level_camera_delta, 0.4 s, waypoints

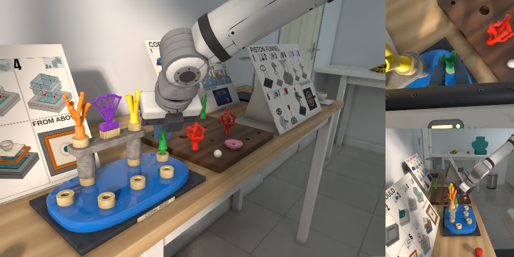R -58 219 568, -21 78 58, 94 0 33, 14. Base. Camera 1161, 1 34 94, 100 -4 0

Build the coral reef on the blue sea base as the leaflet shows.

R500511500500500500486 B500500500
